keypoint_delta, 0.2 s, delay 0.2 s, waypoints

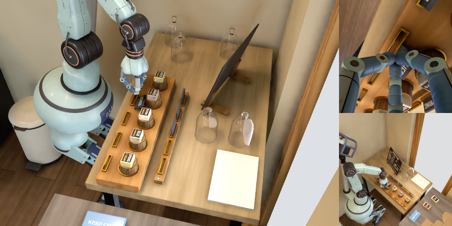R -122 926 1004, -6 99 -9, 97 3 -23, 1, tips 0 -9 145, 7 4 145, -8 4 145. Base. Camera 1013, 0 72 69, 100 0 0

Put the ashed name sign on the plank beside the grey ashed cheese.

R501499486438499522574501495t500467502i533519502m468518502 B500500500
